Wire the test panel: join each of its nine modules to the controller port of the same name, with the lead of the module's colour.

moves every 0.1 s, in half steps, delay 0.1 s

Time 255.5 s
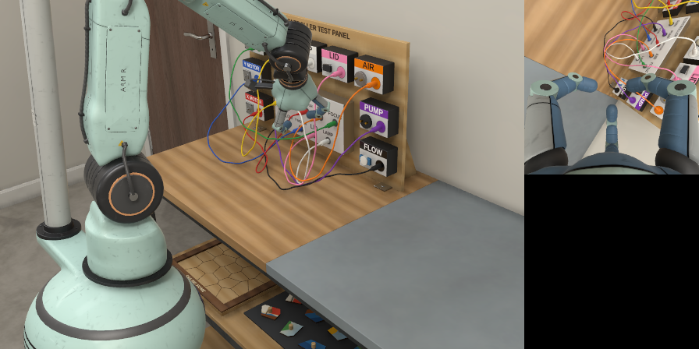C527 R510633575505579561564451559045t500470633i527515633m474515632e441535507

hold
hold
hold
hold
hold
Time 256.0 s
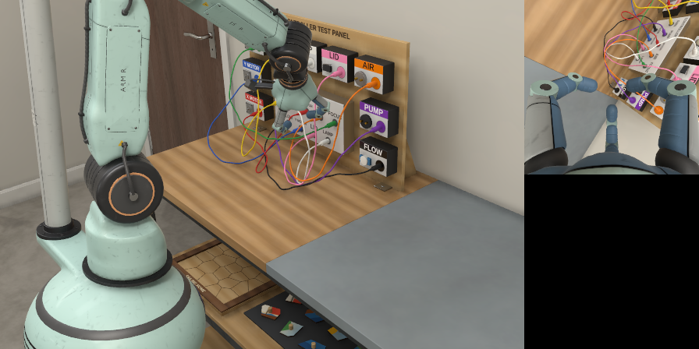C527 R510633575505579561564451559045t500470633i527515633m474515632e441535507

done
